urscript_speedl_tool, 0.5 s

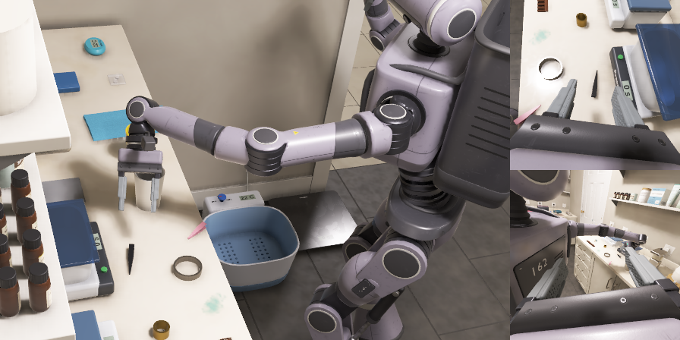R 360 983 1950, -26 7 -96, -92 -33 22, 94. L -110 1255 1385, 3 73 -68, -100 0 -5, 58. Camera 1374, 7 63 77, 99 -12 0

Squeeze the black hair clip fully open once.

speedl(in_tool([0.000, 0.000, 0.000, 0.00, 0.00, 0.00]), a=5) # right
rq_move(0) # right
speedl(in_tool([-0.023, 0.017, 0.063, 0.02, 0.01, -0.02]), a=5) # left
rq_move(98) # left
